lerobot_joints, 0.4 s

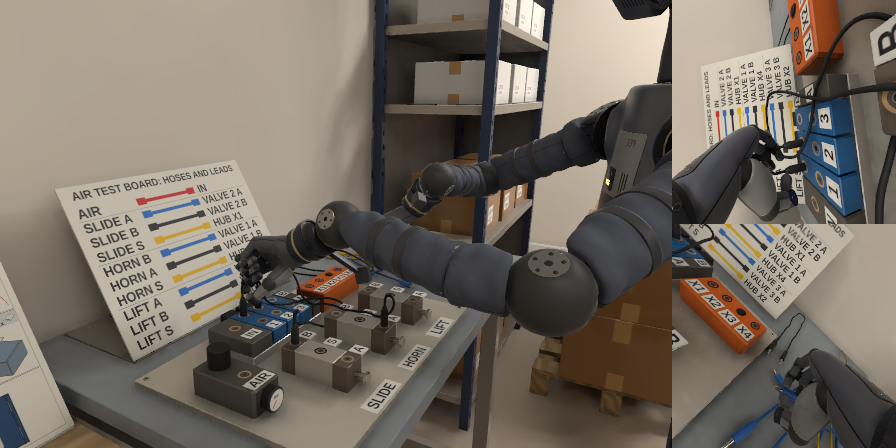R joints 58 35 -70 112 29 -91 76, 543 -120 883, 2 0 -100, 99 -16 2, 0, tips 17 36 105, 19 56 108, 7 45 63, -11 42 56, -22 41 51. L joints 59 35 -60 79 37 -42 -30, 748 213 922, 65 37 -67, -50 86 -1, 10, tips 17 -29 106, 18 -65 107, 7 -43 74, -10 -41 66, -22 -39 59. Torso joints 676. Base. Camera 448 938 1251, 18 -95 -25, -98 -19 0
{"right_j1.pos": 57.6, "right_j2.pos": 35.3, "right_j3.pos": -69.7, "right_j4.pos": 111.9, "right_j5.pos": 28.6, "right_j6.pos": -90.9, "right_j7.pos": 75.7, "right_grip.pos": 0, "right_thumb_x.pos": 16.8, "right_thumb_y.pos": 36.0, "right_thumb_z.pos": 105.1, "right_index_x.pos": 18.7, "right_index_y.pos": 55.8, "right_index_z.pos": 107.9, "right_middle_x.pos": 6.5, "right_middle_y.pos": 44.7, "right_middle_z.pos": 63.0, "right_ring_x.pos": -10.5, "right_ring_y.pos": 42.3, "right_ring_z.pos": 56.2, "right_little_x.pos": -21.9, "right_little_y.pos": 41.4, "right_little_z.pos": 51.3, "left_j1.pos": 59.2, "left_j2.pos": 35.2, "left_j3.pos": -59.6, "left_j4.pos": 78.7, "left_j5.pos": 37.2, "left_j6.pos": -41.9, "left_j7.pos": -30.3, "left_grip.pos": 11, "left_thumb_x.pos": 17.3, "left_thumb_y.pos": -28.9, "left_thumb_z.pos": 106.4, "left_index_x.pos": 17.5, "left_index_y.pos": -65.1, "left_index_z.pos": 107.4, "left_middle_x.pos": 6.7, "left_middle_y.pos": -43.5, "left_middle_z.pos": 74.2, "left_ring_x.pos": -10.2, "left_ring_y.pos": -40.5, "left_ring_z.pos": 65.9, "left_little_x.pos": -21.8, "left_little_y.pos": -38.9, "left_little_z.pos": 59.2, "t1.pos": 676.5, "forward.pos": 0.0, "left.pos": 0.0, "turn_left.pos": 0.0}

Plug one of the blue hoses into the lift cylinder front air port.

{"right_j1.pos": 61.4, "right_j2.pos": 44.3, "right_j3.pos": -65.0, "right_j4.pos": 122.5, "right_j5.pos": 31.7, "right_j6.pos": -89.6, "right_j7.pos": 69.7, "right_grip.pos": 0, "right_thumb_x.pos": 20.1, "right_thumb_y.pos": 55.8, "right_thumb_z.pos": 93.0, "right_index_x.pos": 23.1, "right_index_y.pos": 35.8, "right_index_z.pos": 94.2, "right_middle_x.pos": 6.6, "right_middle_y.pos": 44.8, "right_middle_z.pos": 62.9, "right_ring_x.pos": -10.3, "right_ring_y.pos": 42.2, "right_ring_z.pos": 56.3, "right_little_x.pos": -21.3, "right_little_y.pos": 40.5, "right_little_z.pos": 51.5, "left_j1.pos": 65.8, "left_j2.pos": 34.4, "left_j3.pos": -58.0, "left_j4.pos": 76.9, "left_j5.pos": 58.1, "left_j6.pos": -54.3, "left_j7.pos": -34.7, "left_grip.pos": 13, "left_thumb_x.pos": 17.3, "left_thumb_y.pos": -26.9, "left_thumb_z.pos": 106.4, "left_index_x.pos": 17.0, "left_index_y.pos": -65.3, "left_index_z.pos": 107.4, "left_middle_x.pos": 6.6, "left_middle_y.pos": -43.1, "left_middle_z.pos": 74.0, "left_ring_x.pos": -10.2, "left_ring_y.pos": -40.5, "left_ring_z.pos": 65.9, "left_little_x.pos": -21.5, "left_little_y.pos": -39.0, "left_little_z.pos": 59.4, "t1.pos": 675.9, "forward.pos": 0.0, "left.pos": 0.0, "turn_left.pos": 0.0}
